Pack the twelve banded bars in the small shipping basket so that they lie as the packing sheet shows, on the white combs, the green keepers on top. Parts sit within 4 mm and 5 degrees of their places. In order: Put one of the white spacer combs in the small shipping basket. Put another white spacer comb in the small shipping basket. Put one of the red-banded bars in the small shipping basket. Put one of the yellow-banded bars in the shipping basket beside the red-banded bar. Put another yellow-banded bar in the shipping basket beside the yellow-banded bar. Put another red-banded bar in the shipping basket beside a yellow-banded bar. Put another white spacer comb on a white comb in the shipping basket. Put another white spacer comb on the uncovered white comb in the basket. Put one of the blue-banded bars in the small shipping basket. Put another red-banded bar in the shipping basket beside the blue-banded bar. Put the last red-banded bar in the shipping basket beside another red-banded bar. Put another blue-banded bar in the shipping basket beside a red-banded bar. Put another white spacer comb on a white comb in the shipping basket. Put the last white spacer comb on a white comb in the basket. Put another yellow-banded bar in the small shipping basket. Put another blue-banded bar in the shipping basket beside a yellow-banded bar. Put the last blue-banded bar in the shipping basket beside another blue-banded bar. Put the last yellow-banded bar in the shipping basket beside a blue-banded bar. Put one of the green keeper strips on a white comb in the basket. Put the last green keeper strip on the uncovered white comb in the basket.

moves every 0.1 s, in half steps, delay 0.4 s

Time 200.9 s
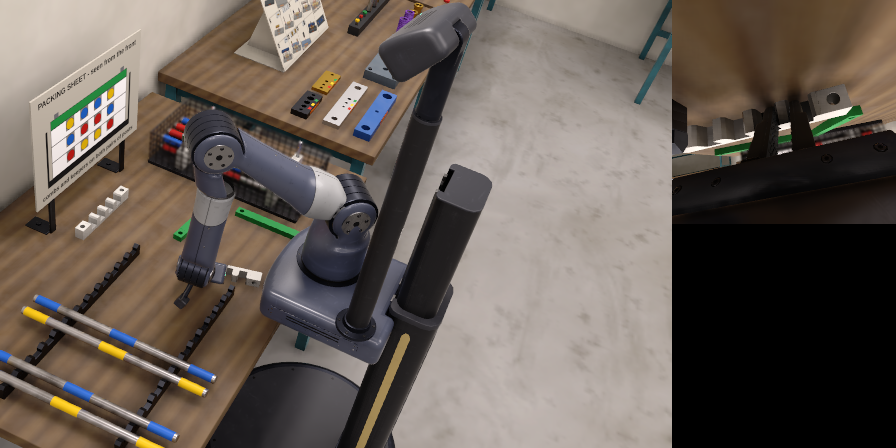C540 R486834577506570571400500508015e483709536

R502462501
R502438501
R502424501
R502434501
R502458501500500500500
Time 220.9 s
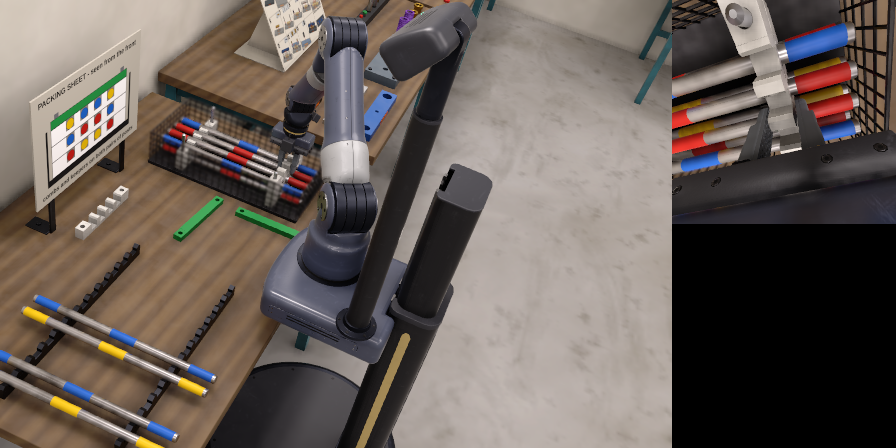C540 R527817669500600500594500466032e540689624

hold
hold
R501498498
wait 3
R501482498
R498464496
R485448490
R468444480
R441450466
R422464455
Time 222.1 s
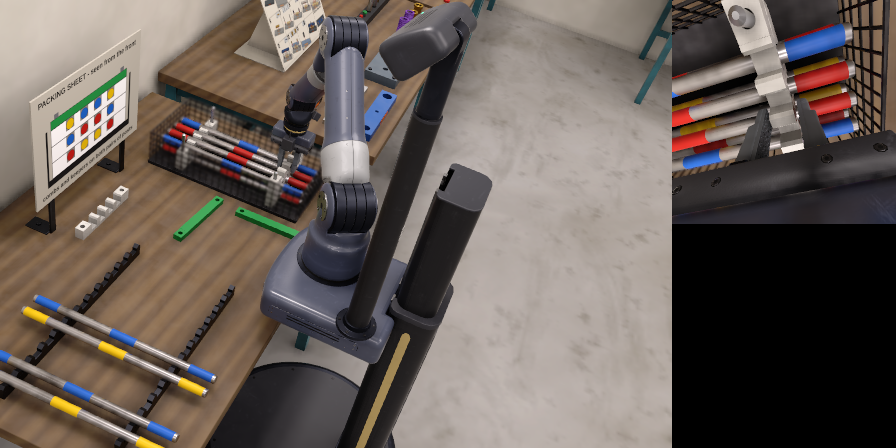C540 R527815669500600500594500466031e540688623

R414476449
R411482450
R409486448
R409490448
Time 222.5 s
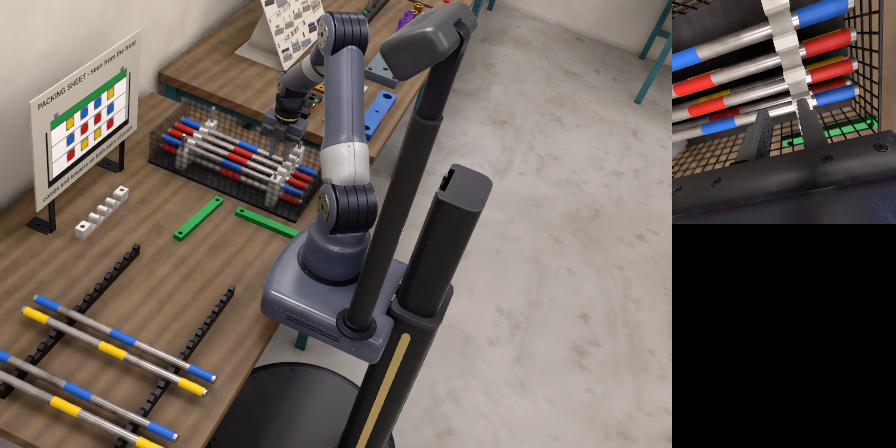C540 R518804664500600500594500466031e539682615

R409494446
R410496447
R409496448
R411496450
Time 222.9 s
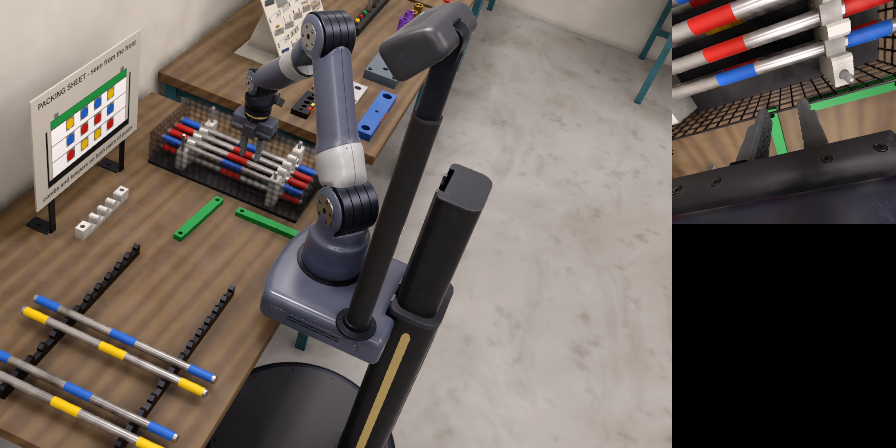C540 R498801653501600500594500466031e530679607

R410498447
R410500447
R410500447
R409500448499500502500
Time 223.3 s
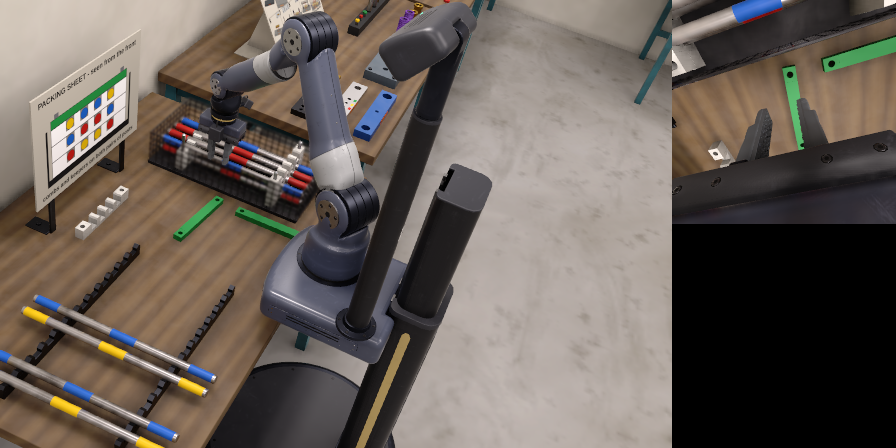C540 R478800642501600500594500466031e521680601

R410498447
R410498447
R412498448
R412500448
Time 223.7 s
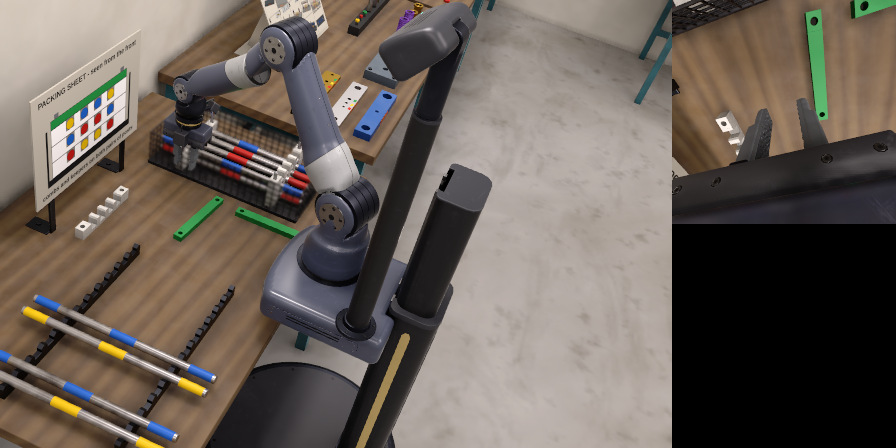C540 R459800630501600500594500466031e511684596

R411500450
R411500450
R419498452
R429498458
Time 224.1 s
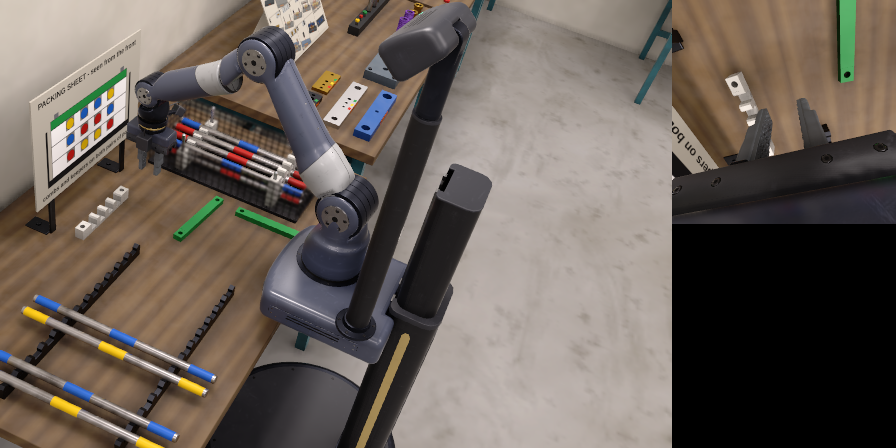C540 R439800619500600500594500466031e501689591

R450498470
R469500481
R489498492
hold
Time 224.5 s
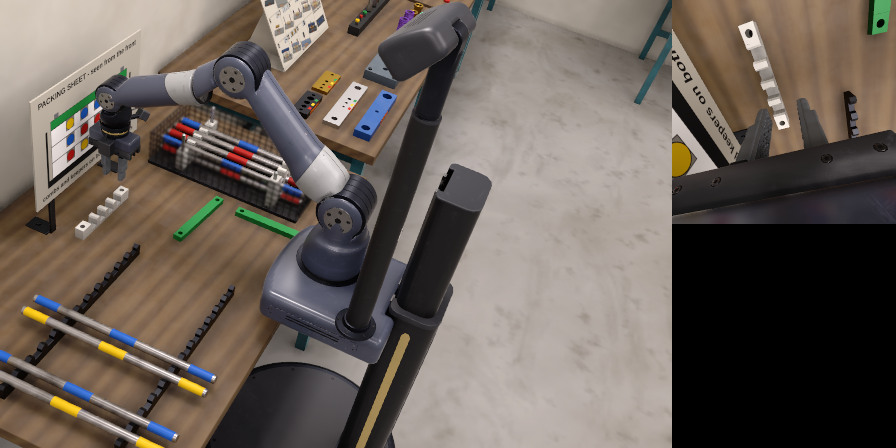C540 R420800608500600500594500466031e490698586

hold
hold
hold
hold
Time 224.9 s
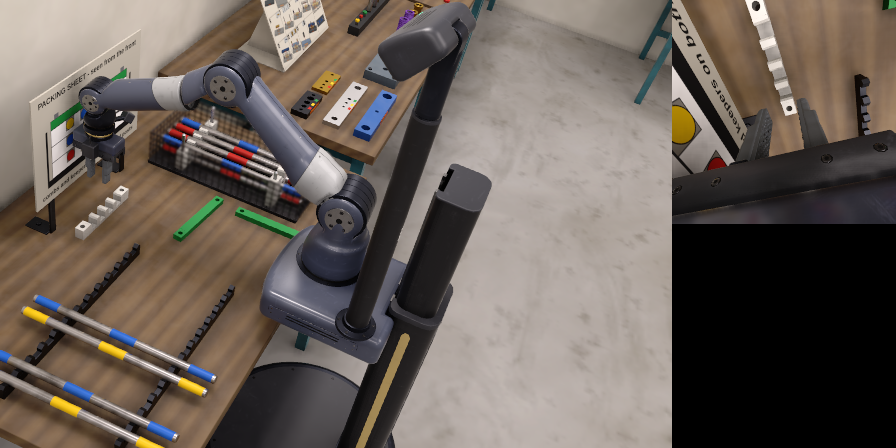C540 R414800605500600500594500466031e486702584

R503498502
hold
R503498502
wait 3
R505514513500500500517
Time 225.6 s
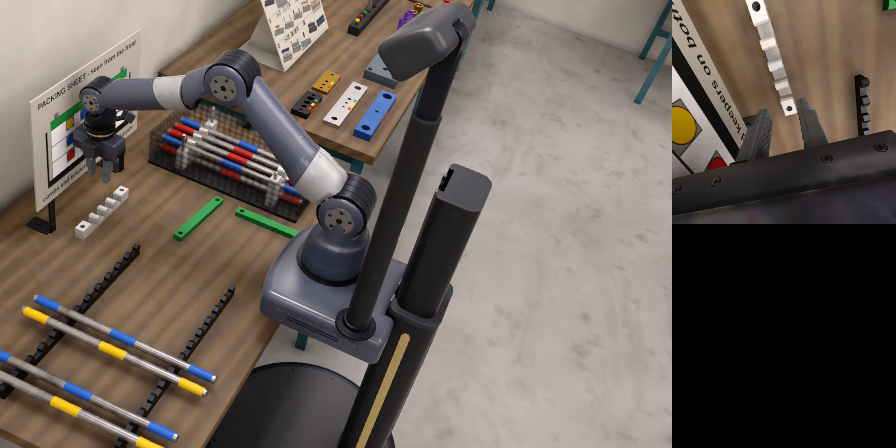C540 R414800605500600500594500466031e486702584

R507534525
R511566530
R510590527
R507598517
R504592508
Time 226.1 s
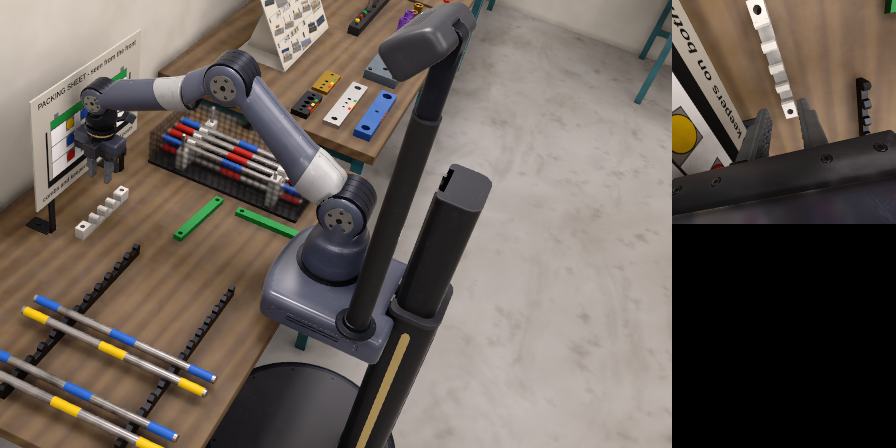C540 R415802607500600500594500466035e486703585

R503576502
R503562502
R503546500
R503534500
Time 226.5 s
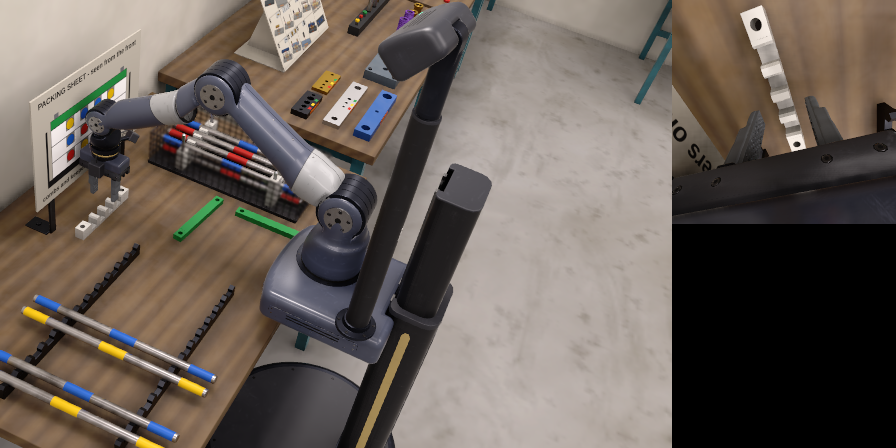C540 R416821611500600500594500466048e481712589

R501516498
R502504501
hold
hold
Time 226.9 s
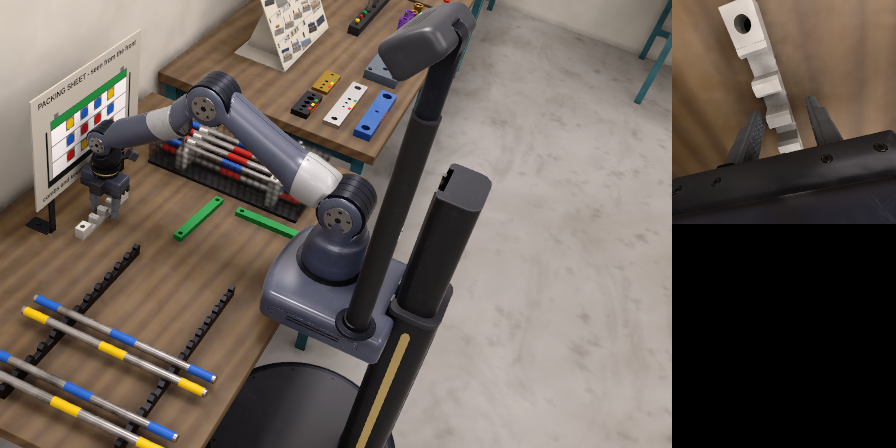C540 R416834612500600500594500466048e477721591

R501498498500500500460
R501498498500500500460
R502498501500500500460
R502498501500500500465
hold
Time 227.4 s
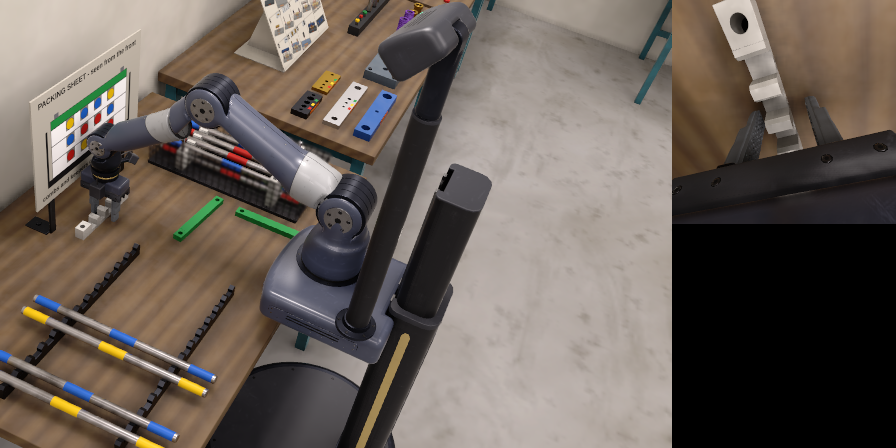C540 R416835612500600500594500466048e477722591

hold
R503496500
R503488500
R502472501
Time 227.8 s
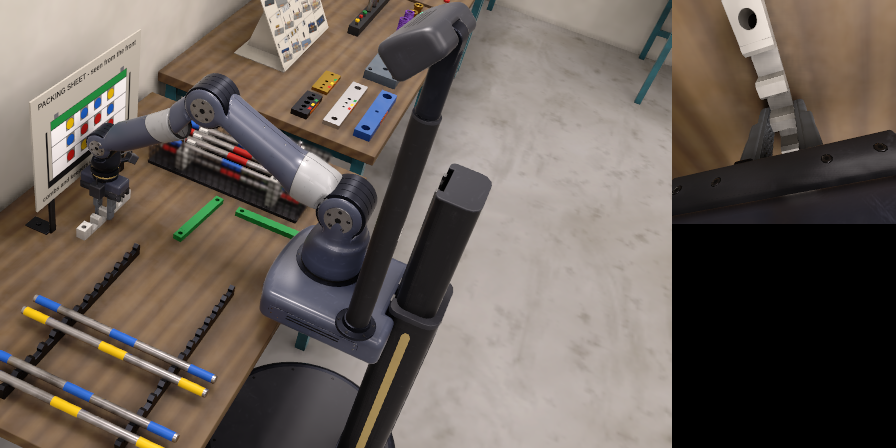C540 R416835612500600500594500466024e477722591

R502450501
R503436500
R512440496
R522454493
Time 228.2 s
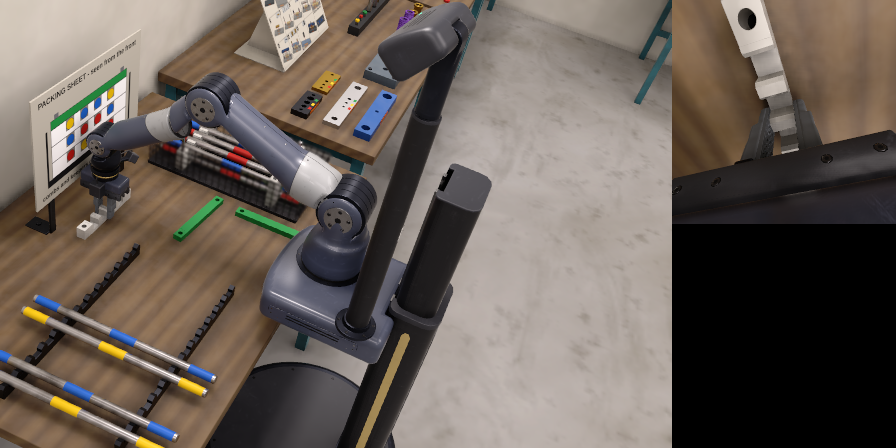C540 R416834612500600500594500466024e477722591

R523474492
R520488492
hold
R506498499
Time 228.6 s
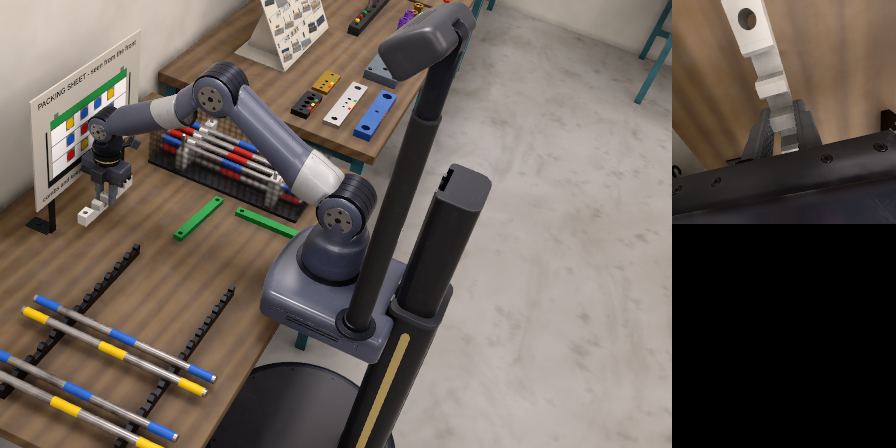C540 R417822611500600500594500466023e481713590

hold
R502498501
R502494501
R502480501
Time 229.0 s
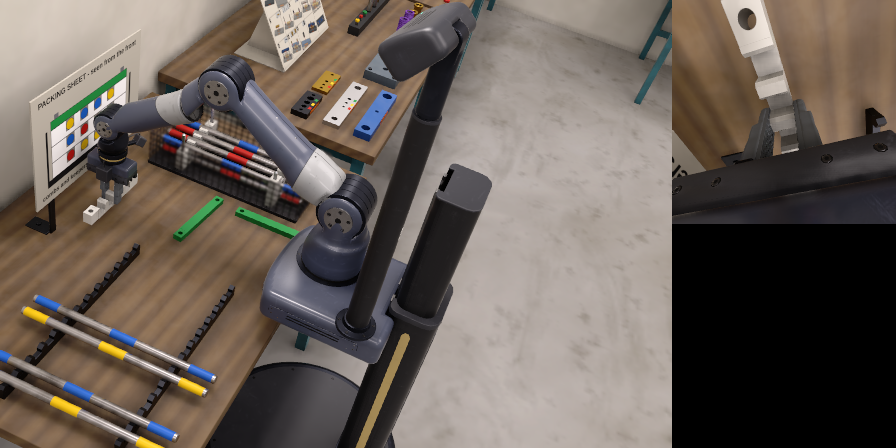C540 R420820610500600500594500466023e483709589

R503460502
R507432507
R512410514
R522404525
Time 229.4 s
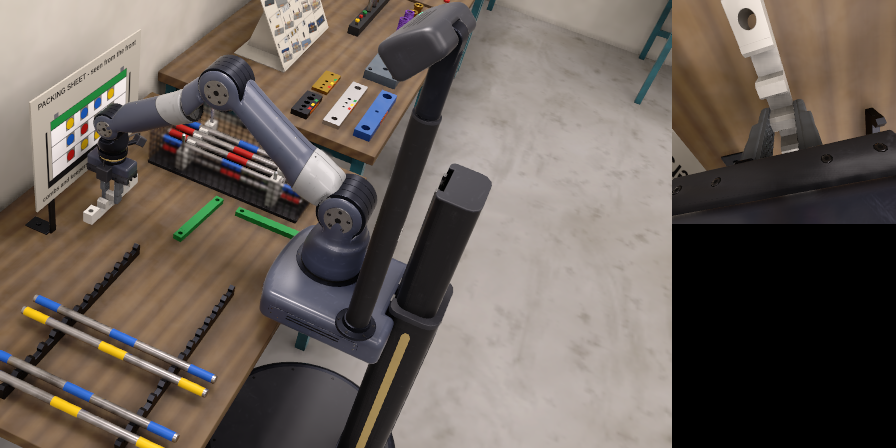C540 R421819610500600500594500466023e483708589

R532406537
R544418553
R550432564
R557448572
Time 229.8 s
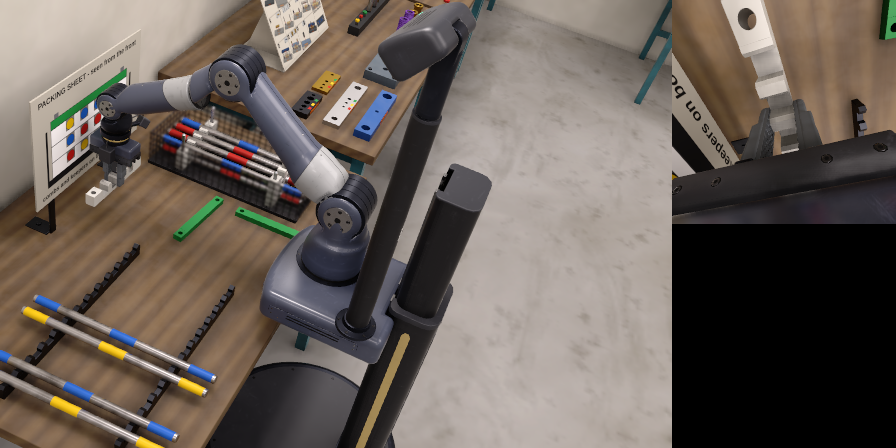C540 R422804612500600500594500466023e488701588

R561462577
R564474579500500500500
R565482582
R566490583
